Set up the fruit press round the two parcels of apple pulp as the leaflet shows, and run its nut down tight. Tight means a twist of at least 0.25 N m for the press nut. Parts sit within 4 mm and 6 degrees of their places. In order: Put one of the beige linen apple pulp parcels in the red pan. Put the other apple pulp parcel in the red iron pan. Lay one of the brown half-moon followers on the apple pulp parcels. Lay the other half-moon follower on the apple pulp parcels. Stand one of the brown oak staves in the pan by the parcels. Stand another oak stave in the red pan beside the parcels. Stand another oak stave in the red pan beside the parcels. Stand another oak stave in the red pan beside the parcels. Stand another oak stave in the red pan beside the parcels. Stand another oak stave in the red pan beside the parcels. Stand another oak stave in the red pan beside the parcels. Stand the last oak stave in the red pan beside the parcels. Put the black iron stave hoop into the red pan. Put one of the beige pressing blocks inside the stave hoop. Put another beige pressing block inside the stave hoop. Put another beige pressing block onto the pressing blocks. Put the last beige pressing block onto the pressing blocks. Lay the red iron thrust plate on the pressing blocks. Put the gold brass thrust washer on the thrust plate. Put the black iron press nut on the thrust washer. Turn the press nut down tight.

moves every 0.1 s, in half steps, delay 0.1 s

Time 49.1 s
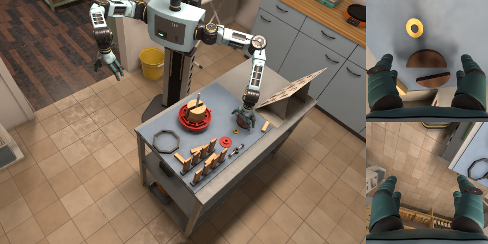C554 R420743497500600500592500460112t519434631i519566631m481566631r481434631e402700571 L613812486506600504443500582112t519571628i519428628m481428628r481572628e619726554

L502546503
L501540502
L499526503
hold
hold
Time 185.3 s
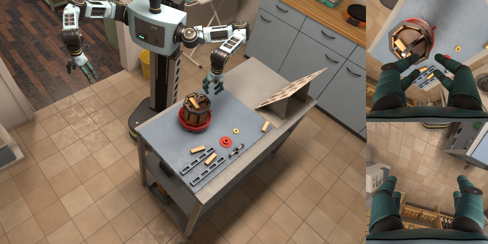C554 R389743492500600500589500455112t519434631i519566631m481566631r481434631e373699563 L555752486500600500600500495027t519522631i519478631m481478631r481522631e590707553

B469529466
B474524472
B480518479
B486512485
B492507492
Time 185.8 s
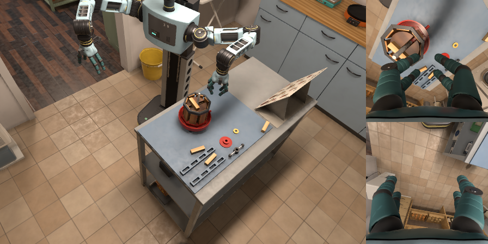C554 R396743508500600500584500446112t519434631i519566631m481566631r481434631e389699583 L561752485500600500599500484027t519522631i519478631m481478631r481522631e603707548

hold
hold
hold
hold
hold
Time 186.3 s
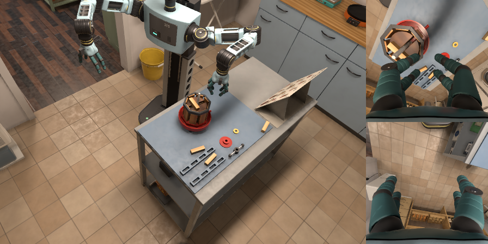C554 R396743510500600500584500445112t519434631i519566631m481566631r481434631e392699585 L561752485500600500599500483027t519522631i519478631m481478631r481522631e605707547

L524510505500514500500t500502500i500498500m500498500r500502500
L545524502500530500500
L573538500500556500500r500502500
L591548501500574500500
L598550502499588498500
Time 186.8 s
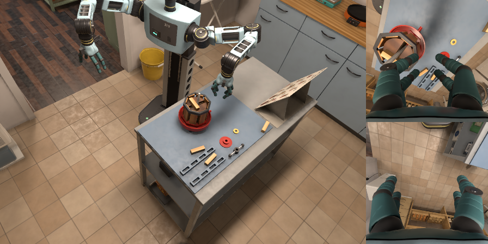C554 R397743510500600500584500445112t519434631i519566631m481566631r481434631e392699585 L569757485499600500593501464031t519524631i519476631m481476631r481523631e606706551

L596550503499594498500e506512535
L591546501497596499500e506518527
L583542501499596498500e505518518
L579540501499596498500e504516516
L576538500499596498500e503514510
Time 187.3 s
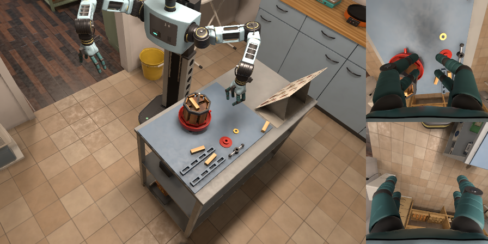C554 R397743510500600500584500445112t519434631i519566631m481566631r481434631e392699585 L589767484499600500549501413031t519524631i519476631m481476631r481524631e607709558

L574538501499598498500e503514505
L574538501499598498500e504516502
L572536501497596499500
L570536502497596499500
L570536502497596499500
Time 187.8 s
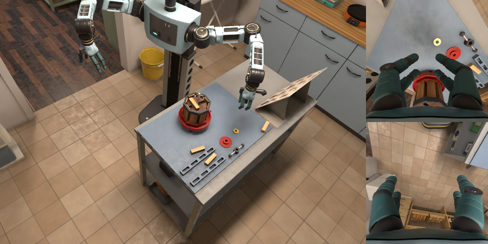C554 R397743510500600500584500445112t519434631i519566631m481566631r481434631e392699585 L605776484499600500481500402031t519524631i519476631m481476631r481524631e608712560

L570536502499598498500
L572536501498596497500e503520489
L572536501498596497500e504524486
L574538501499596498500
L574540501499598498500
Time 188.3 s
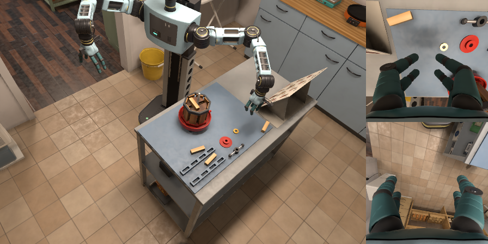C554 R397743510500600500584500445112t519434631i519566631m481566631r481434631e392699585 L620784483499600500422500438031t519524631i519476631m481476631r481524631e608716558

L579540501499598498500
L581542500497596499500
L587544499497596499500e499532462
L590550500499596498500e495536455
L590566500499594498500e494542441
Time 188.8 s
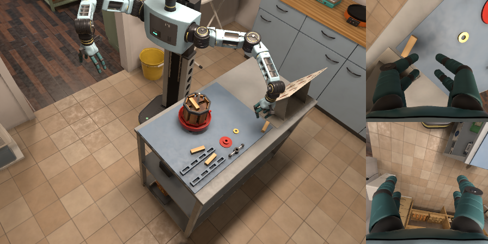C554 R397743510500600500584500445112t519434631i519566631m481566631r481434631e392699586 L637793483499600500400499504031t519524631i519476631m481476631r481524631e608720552

L581580500499588498500e484548428
L557582500499566498500
L534572499498540497500
L514546501
hold
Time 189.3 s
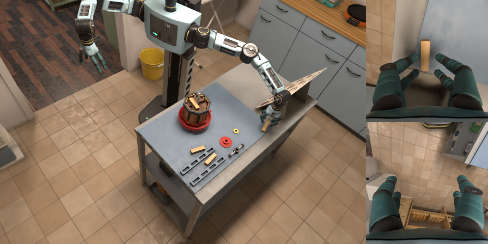C554 R397743510500600500584500445112t519434631i519566631m481566631r481434631e392700586 L650810482499600501414499551031t519524631i519476631m481476631r481524631e606730540

hold
hold
hold
hold
L500516500
L499534498500502500500
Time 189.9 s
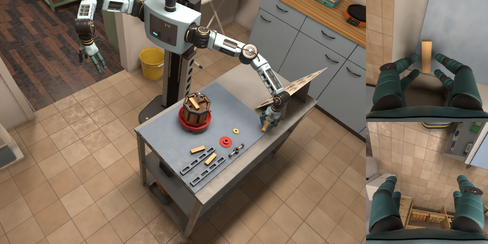C554 R397743510500600500584500445112t519434631i519566631m481566631r481434631e392700586 L651811482500600500415500552031t519524631i519476631m481476631r481524631e605731538

L499542498
L500534500
L501520502
hold
hold
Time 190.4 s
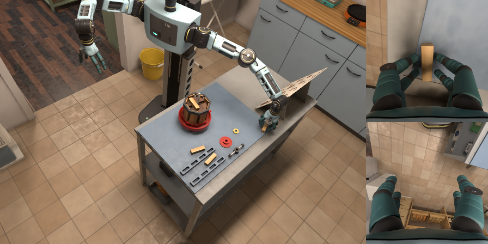C554 R397743510500600500584500445112t519434631i519566631m481566631r481434631e392700586 L651819481500600500415500553031t519524631i519476631m481476631r481524631e603734534

hold
hold
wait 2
L498496504
L496496505
hold
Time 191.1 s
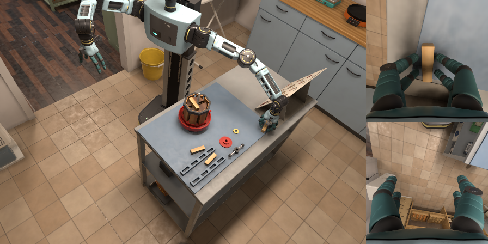C554 R397743510500600500584500445112t519434631i519566631m481566631r481434631e392700586 L651819481500600500415500553031t519524631i519476631m481476631r481524631e603734533

hold
hold
Lt500494500i500505500m500505500r500495500
hold
Lt500494500i500505500m500505500
Lt500494500i500505500m500505500r500495500
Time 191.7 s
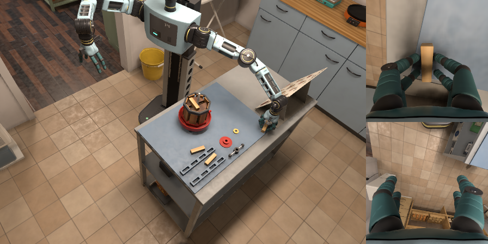C554 R397743510500600500584500445112t519434631i519566631m481566631r481434631e392700586 L651819482500600500415500553024t519520632i519479631m481479631r481521631e603734534

Lt500494500i500505500m500505500r500495500
Lt500499499i500501500m500505500
Lt500496498i500505498m500504498r500497499
Lt500491496i500512495m500512495r500490496
Lt500486495i500519492m500518492r500483493
Lt500485495i500520492m500520492r500481492
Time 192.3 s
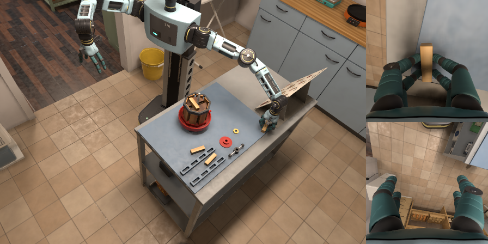C554 R397743510500600500584500445112t519434631i519566631m481566631r481434631e392700586 L651819482500600500415500553017t519516631i519482631m481483631r481517631e603734534

L498494504i500520492
L498476504500498500500m500519492
L491454505500494500500
L468428509498486501500
L438408512498478501500
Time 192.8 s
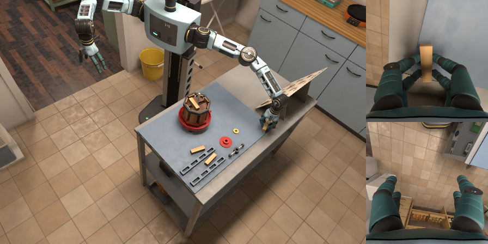C554 R397743510500600500584500445112t519434631i519566631m481566631r481434631e392700586 L650815482500600500414500551016t519515631i519482631m481483631r481516631e604732536

L403406516499470498500e523440597
L379416518499464498500e515446591
L362432521500458500500e507460581
L357440524499452503500
L355444525500448504500
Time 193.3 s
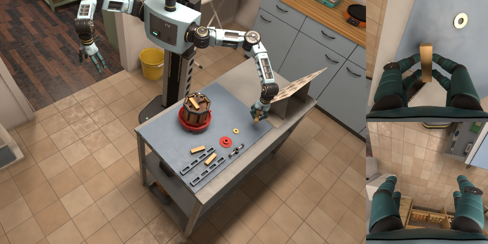C554 R397743510500600500584500445112t519434631i519566631m481566631r481434631e392699585 L628798485501600499404501529016t519515631i519482631m481483631r481516631e609720555

L356444527500446504500
L356442527502446503500e495474528
L355442525501446502500e496480521
L355444525501446502500e497484511
L355444525502448503500e498488497
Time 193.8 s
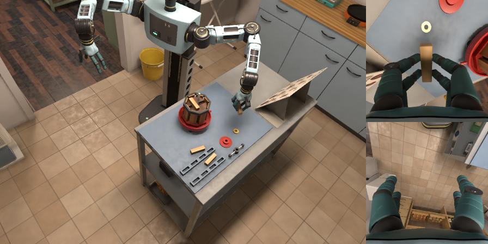C554 R397743510500600500584500445112t519434631i519566631m481566631r481434631e392699585 L599786490502600499400501491016t519515631i519482631m481483631r481516631e608714564

L355444525500450504500e498492485
L356444527502454503500e501498474
L358446526501458502500e501502458
L363450526502464503500
L385468520502474503500
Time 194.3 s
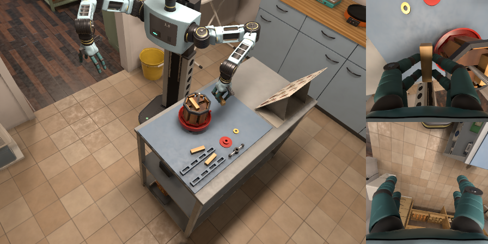C554 R397743510500600500584500445112t519434631i519566631m481566631r481434631e392699585 L569774495501600499409501458016t519515631i519482631m481483631r481516631e608712562

L411488514502484503500
L447502507
hold
hold
hold
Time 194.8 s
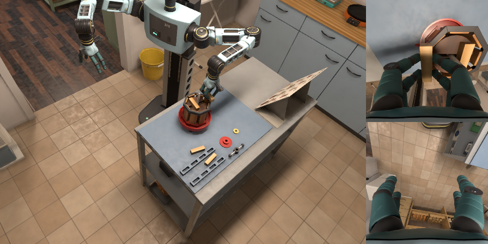C554 R397743510500600500584500445112t519434631i519566631m481566631r481434631e392699585 L555772497500600500414500450016t519515631i519482631m481483631r481516631e607712552

hold
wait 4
L501498502
hold
hold
hold
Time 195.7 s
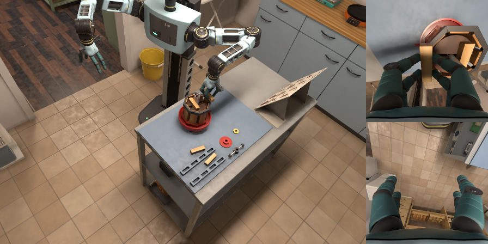C554 R397743510500600500584500445112t519434631i519566631m481566631r481434631e392699585 L555772496500600500414500450016t519515631i519482631m481483631r481516631e607712552

L484502496500502500500
L470506487498506501500
L456508479
L452510477
L457518481
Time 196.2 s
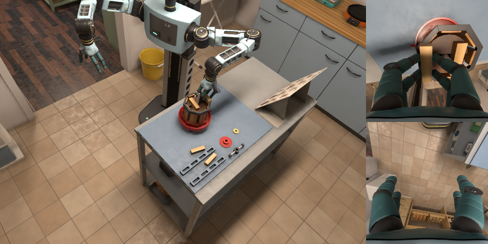C554 R397743510500600500584500445112t519434631i519566631m481566631r481434631e392699585 L550773494500600500412500452016t519515631i519482631m481483631r481516631e607713547

L467528487
L481532495
L493528500
L498518501
L499508503
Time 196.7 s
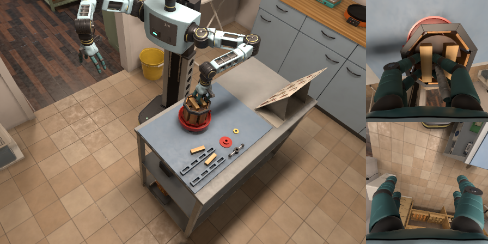C554 R397743510500600500584500445112t519434631i519566631m481566631r481434631e392699586 L545779491500600500412500452016t519515631i519482631m481483631r481516631e605715539

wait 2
Lt500493498i500510497m500510497r500490497
Lt500501500i500501500m500499500r500499500
Lt500502500i500498500m500498500r500502500
Lt500504500i500496500m500496500r500504500
Lt500506500i500495500m500495500r500506500
Lt500506500i500495500
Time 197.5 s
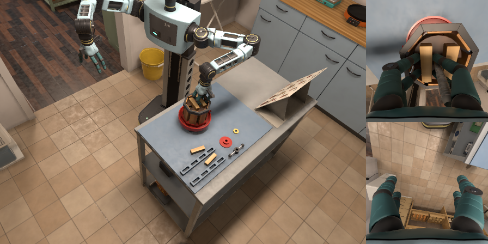C554 R397743510500600500584500445112t519434631i519566631m481566631r481434631e392699585 L544780491499600500412499452023t519518631i519479631m481480631r481519631e605715538

Lt500503500i500499500m500499500r500502500
Li500501500
hold
hold
L502488503
L503470505
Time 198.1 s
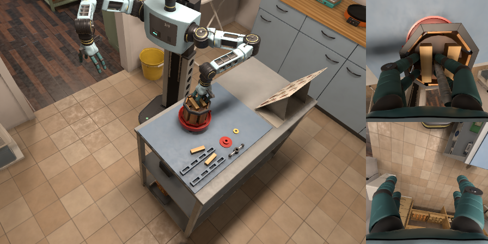C554 R397743510500600500584500445112t519434631i519566631m481566631r481434631e392699586 L544780491499600500412499452028t519522632i519478631m481478631r481522631e605715538

L521460516e506498527
L549460534e515490567
L566464543
L561464541
L540468530
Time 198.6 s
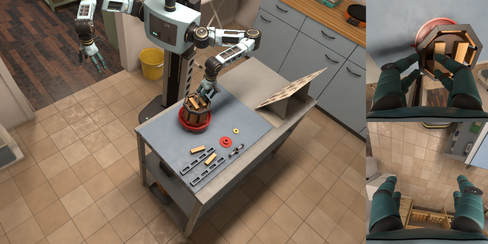C554 R397743510500600500584500445112t519434631i519566631m481566631r481434631e392699586 L552773496499600499412499452028t519522632i519478631m481478631r481522631e607714548

L520480514
hold
hold
hold
L500498504
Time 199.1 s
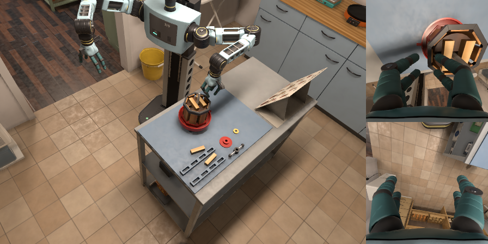C554 R397743510500600500584500445112t519434631i519566631m481566631r481434631e392699585 L556770498499600500412499452028t519522632i519478631m481478631r481522631e608712555

hold
hold
L505476497500488500500t500511500i500489500m500489500r500511500
L516458488500474500500t500523500i500477500m500477500r500523500
L542460469499454498500t500532500i500467500m500467500r500533500
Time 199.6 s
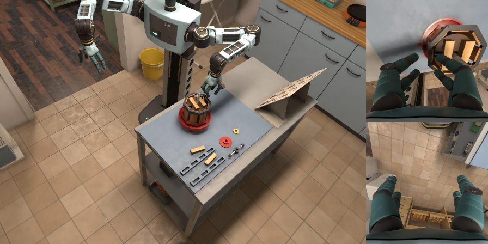C554 R397743510500600500584500445112t519434631i519566631m481566631r481434631e392699585 L557768498499600500414499449038t519528632i519473632m481474631r481527631e608712555

L568480450499436498500
L583506432500420500500t500514499i500484499e497496483
L583522423500412500500e497500470
L562530414499406498500e494508446
L535530408499404498500
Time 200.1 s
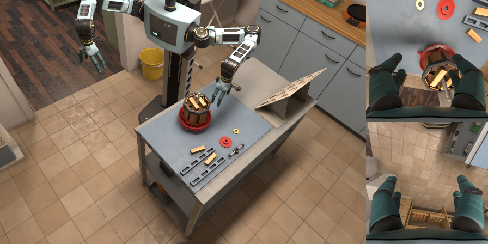C554 R397743510500600500584500445112t519434631i519566631m481566631r481434631e392699585 L571766485499600500450500414096t519556631i519444631m481444631r481556631e607711554

L501528409498402497500
L474524411498402497500
L452522419498402497500
L441518425497404499500
L434516429497404499500
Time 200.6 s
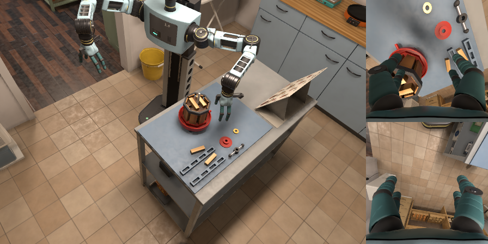C554 R397743510500600500584500445112t519434631i519566631m481566631r481434631e392699586 L569772466500600501519501402097t519557631i519444631m481444631r481556631e604715536

L431514431497404499500
L429514432497402499500
L429516432497402499500
L428520431497402499500
L429528432497402499500
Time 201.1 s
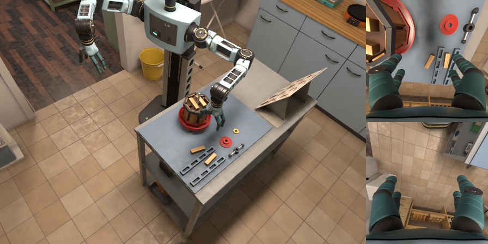C554 R397743510500600500584500445112t519434631i519566631m481566631r481434631e391699586 L555775451500600501578500437097t519557631i519444631m481444631r481556631e595724518

L434548436497402499500
L441570446497404499500
L459594464497406499500e453532467
L475612480497412499500e469530483
L489618493496420500500
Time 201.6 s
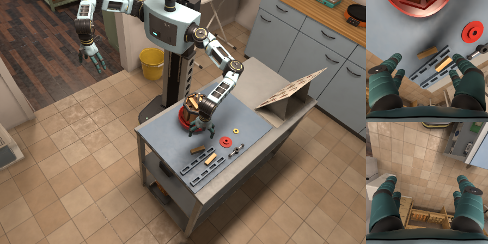C554 R397743510500600500584500445112t519434631i519566631m481566631r481434631e391699586 L543789439500600501600500503097t519557631i519444631m481444631r481556631e581734506

L497616499497434499500
L498598501497456499500
L499574503
L498542504
hold
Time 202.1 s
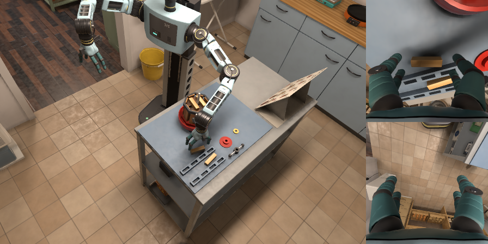C554 R397743510500600500584500445112t519434631i519566631m481566631r481434631e391699586 L542810438501600501592499539097t519557631i519444631m481444631r481556631e577740505

hold
hold
hold
L499518503
L498536504498498501500
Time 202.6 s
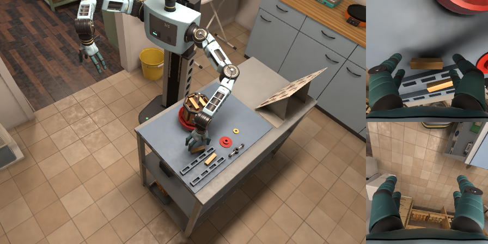C554 R397743510500600500584500445112t519434631i519566631m481566631r481434631e391699586 L542811438501600500592499539097t519557631i519444631m481444631r481556631e577741505

L499544505
L499536505
L500522504500500500500
hold
hold
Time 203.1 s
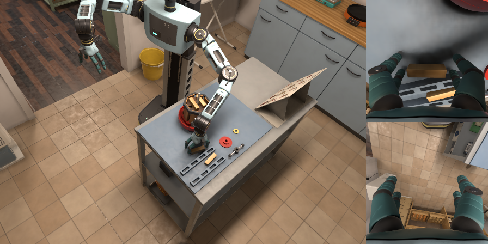C554 R397743510500600500584500445112t519434631i519566631m481566631r481434631e391699586 L542819438500600500592500540097t519557631i519444631m481444631r481556631e576743505

L499498503
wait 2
Lm500511501r500489501
Lm500518502r500482502
Lm500518502r500482502
Lm500518501r500482501
Lm500518500r500482500
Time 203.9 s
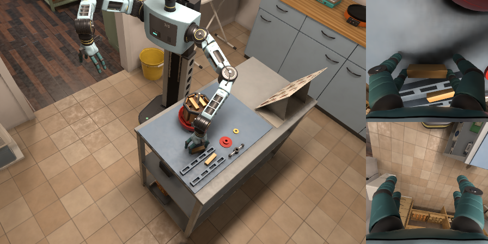C554 R397743510500600500584500445112t519434631i519566631m481566631r481434631e391699586 L542819438500600500592500540097t519557631i519444631m481453633r481548633e576743504

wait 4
L499482503500502500500
L498464504500506500500
L493434508500520500500
L487412517500536500500
L469398534500556500500
L451400551500570500500
